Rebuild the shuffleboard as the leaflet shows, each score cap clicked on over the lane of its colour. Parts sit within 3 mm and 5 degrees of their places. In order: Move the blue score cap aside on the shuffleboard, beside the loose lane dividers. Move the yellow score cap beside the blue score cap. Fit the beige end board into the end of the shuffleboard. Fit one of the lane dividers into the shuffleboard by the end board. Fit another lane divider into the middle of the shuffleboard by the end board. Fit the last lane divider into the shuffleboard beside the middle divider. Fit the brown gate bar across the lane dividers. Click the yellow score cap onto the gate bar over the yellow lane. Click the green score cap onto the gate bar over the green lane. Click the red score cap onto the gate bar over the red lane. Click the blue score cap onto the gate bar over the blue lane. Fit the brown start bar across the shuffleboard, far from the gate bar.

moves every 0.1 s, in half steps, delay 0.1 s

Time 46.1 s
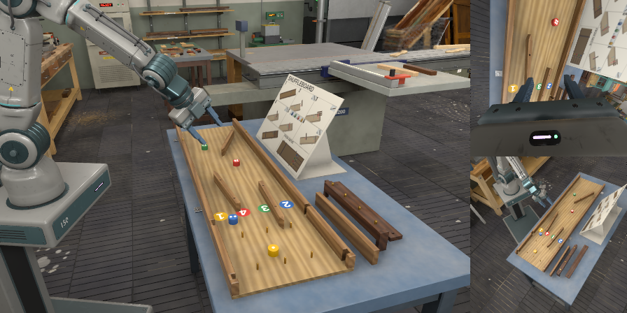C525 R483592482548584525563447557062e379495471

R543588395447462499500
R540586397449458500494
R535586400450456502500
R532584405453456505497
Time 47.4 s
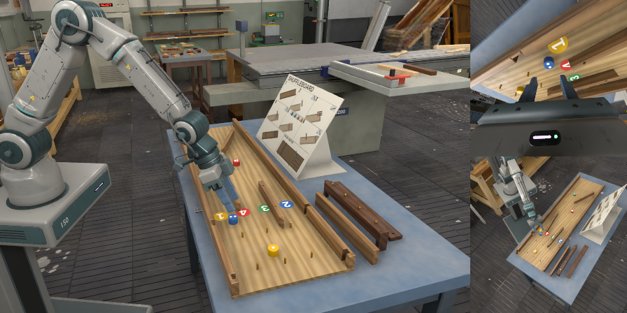C525 R497624444541591493516500599046e411511465

hold
R500502500
R500512502
R501528502499500498500
R501546502
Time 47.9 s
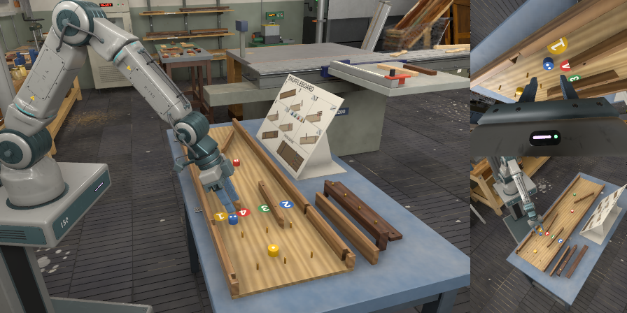C525 R497626444542591493517500599046e412511465

R502556500
R502550500500502500500
R500536500
R500518502
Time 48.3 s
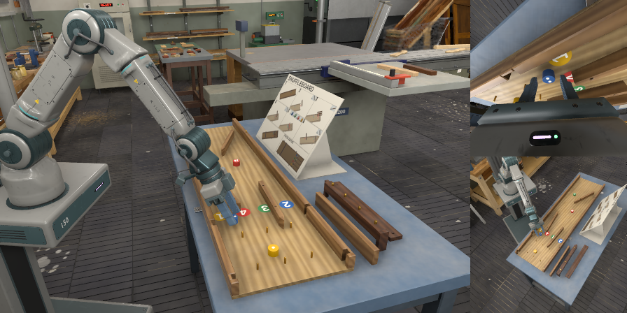C525 R498636444542590492517500598046e417516463

hold
R500500500
R500500500500500500460
R500500500500500500460
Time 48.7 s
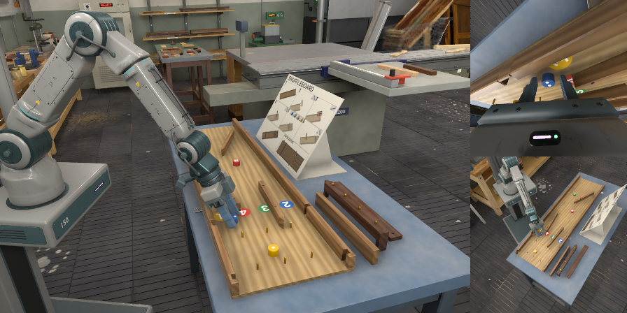C525 R497637445542590492517500598046e418517463

R500500500500500500462
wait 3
R500482500
R503464503
R514442518500496500500
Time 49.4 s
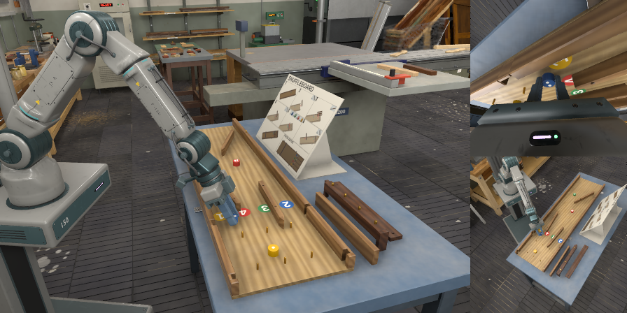C525 R498637445542590492517500598024e418516463

R529438534500492500500
R549460560500486500500
R562496575500484500500
R555534569500486500500
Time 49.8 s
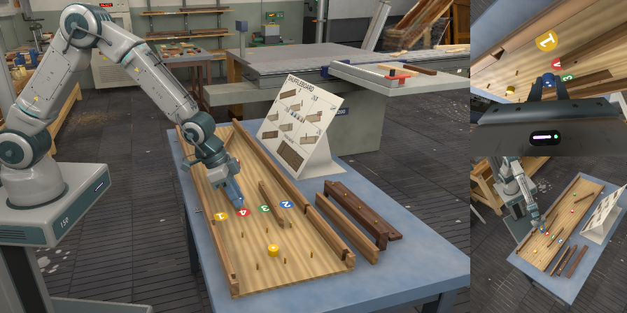C525 R503626451543590495512500599024e415514468

R538554547500490500500
R517554521
R507540506500498498500
R500522502
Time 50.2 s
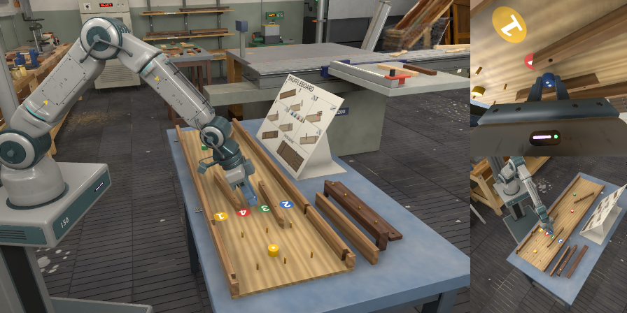C525 R512634462543590498505500600024e423521472

hold
hold
hold
R500500500500500500519
hold
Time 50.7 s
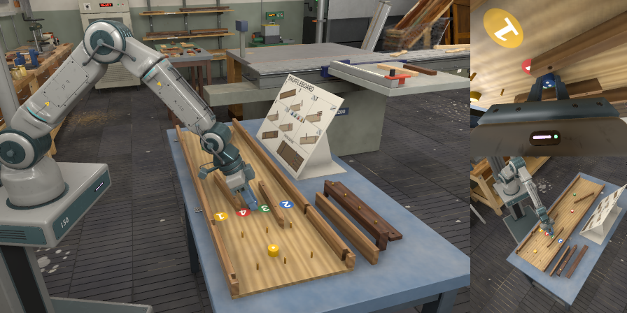C525 R512637462543590498504500600024e424523471

hold
hold
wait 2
R500484498
R500466490
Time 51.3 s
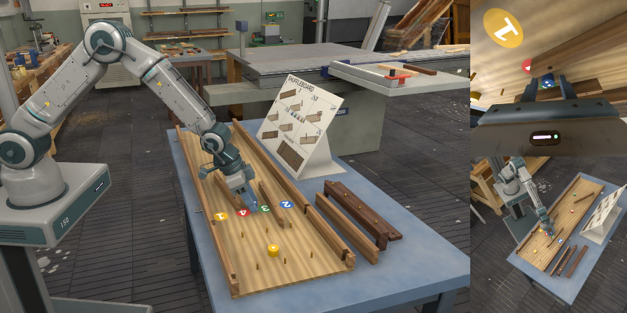C525 R512637462543590498504500600043e424523471

R507450465500506500500
R515450432500512500500e488488489
R521464398500516500500
R525478376500520500500
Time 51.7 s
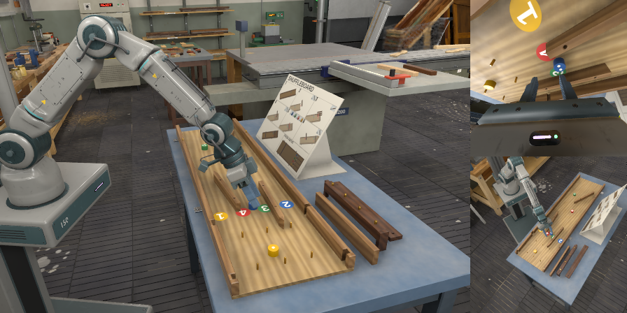C525 R514628453543590496510500600043e421520470

R528486363500522498500
R527488367500522498503
R524488380500520500500
R519490398498516500500
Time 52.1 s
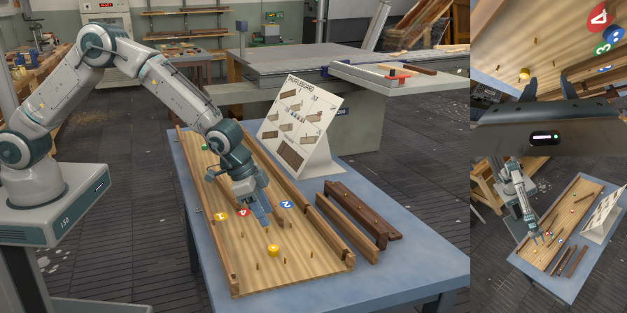C525 R519625426542590490524500597046e425524460

R514492425498512500500
R511494449500508498500
R504496474
hold
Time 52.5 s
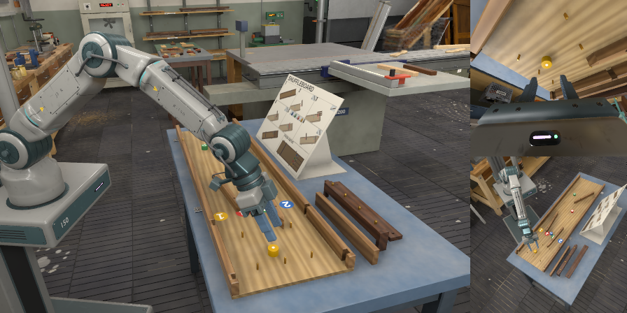C525 R521623412542590486532500595046e427528454

hold
hold
hold
R500500500
hold
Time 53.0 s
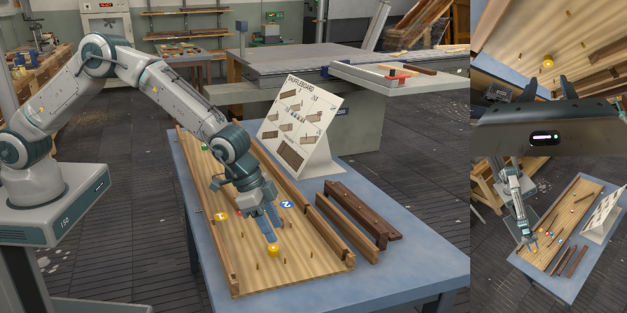C525 R521623411542590486532500595046e427528453

hold
R500514500
R500530500498502500500
R500552500
R501560502
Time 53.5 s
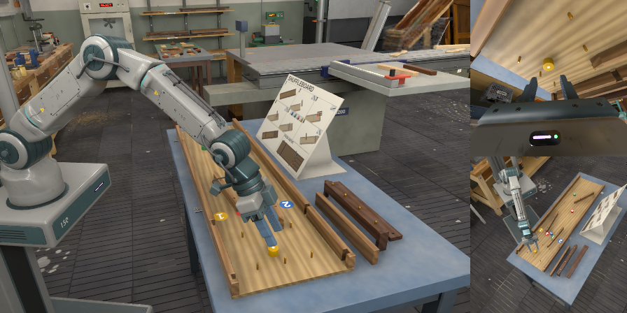C525 R521627411542590485532500595046e428530453

R500554502
R500538500
R498518500
hold
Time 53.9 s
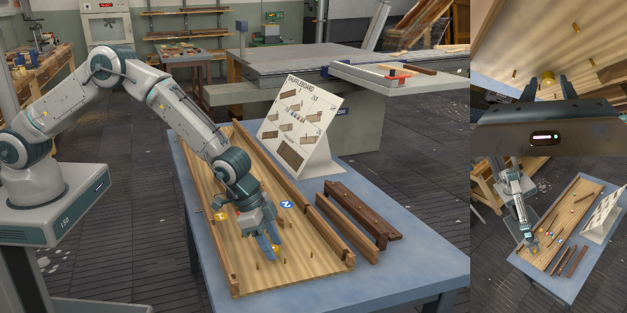C525 R522637412542590485533500595046e432534452

hold
R500500500500500502460
R500500500500500502460
R500500500500500500460
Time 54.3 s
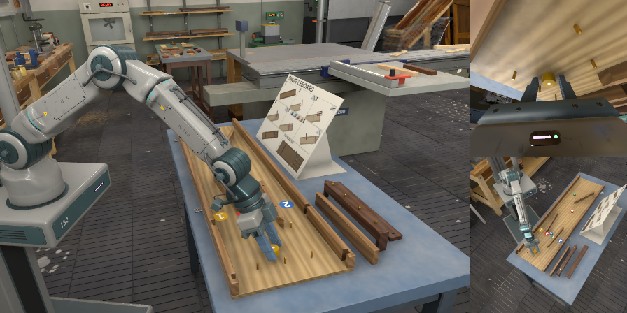C525 R521637412541590485533501595027e432535452

R500500500
hold
hold
R500484502
R498468508500498500500
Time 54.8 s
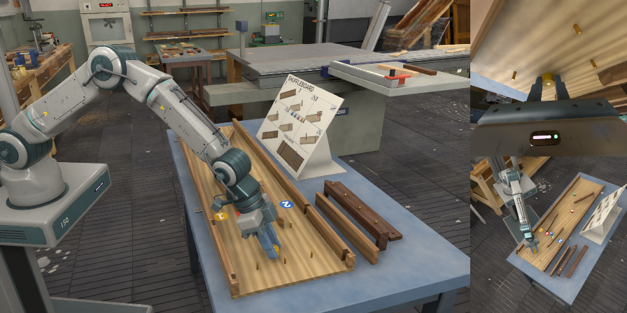C525 R521637412542590485533501595025e432535452

R494454532500494500500
R487454561500490500500
R481468594500484500500
R475484617500480502500
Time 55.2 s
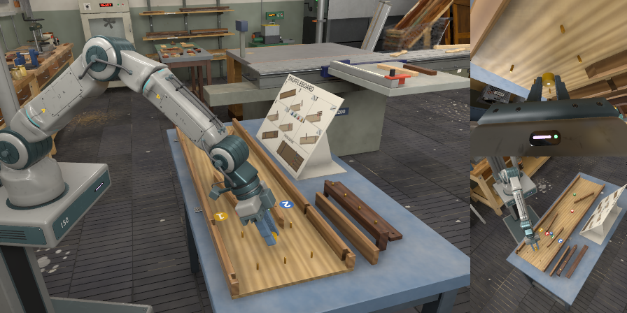C525 R520630418542590487529500596025e428529455

R472494629500478502500
R471496633500478500500
R472494631500478500500
R472496629502478500500
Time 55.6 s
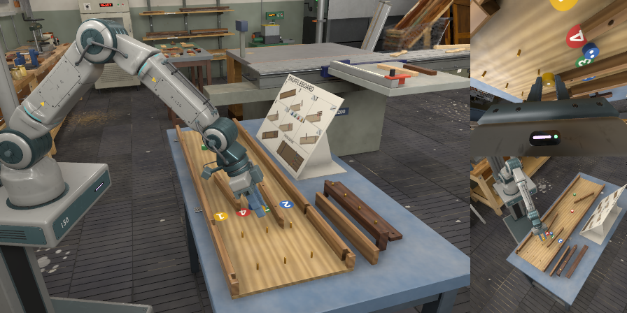C525 R515627443544590493515501599025e422521465

R473502625502480500500
R473512615500482500500
R480528590500484500500
R487544563500488500500
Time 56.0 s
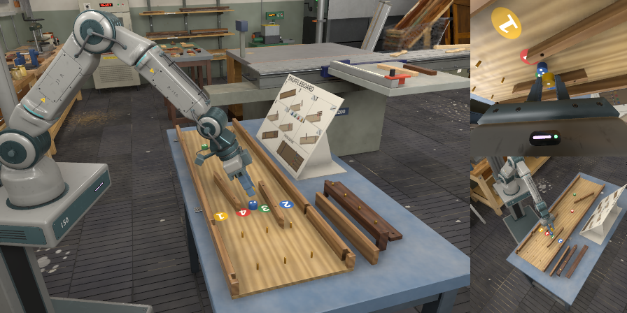C525 R509628468544590499501501600025e418517475

R495548530
R497538512
R498522501
hold
